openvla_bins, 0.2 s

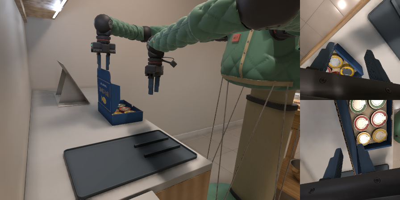R -237 -165 925, -6 97 25, 86 -8 51, 30. L 18 -44 866, -5 97 25, -40 21 -89, 60. Base. Camera 1204, 5 -97 -25

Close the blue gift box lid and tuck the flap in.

127 139 130 128 128 128 69 128 128 128 128 128 128 140 128 128 128
